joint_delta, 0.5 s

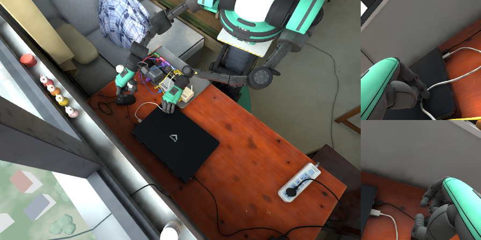R joints 54 45 -30 93 30 -77 55, 654 -323 137, 19 13 -97, 87 -48 10, 5, tips 18 33 107, 18 61 108, 6 44 74, -10 40 66, -22 39 59. L joints 70 -4 -86 73 -4 -71 85, 591 -169 38, 45 -4 -89, -89 8 -45, 0, tips 13 -64 114, 20 -40 121, 4 -46 123, -13 -47 121, -28 -49 109. Torso joints 208. Base. Camera 910 150 878, -33 -24 -91, -52 85 -3

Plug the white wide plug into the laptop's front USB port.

R499499499497500502499501t500500500i500500500m500500500r500500500l501500500 L496436484447496487514500t508476480i497521486m502513492r500500500l500500500 B500500500
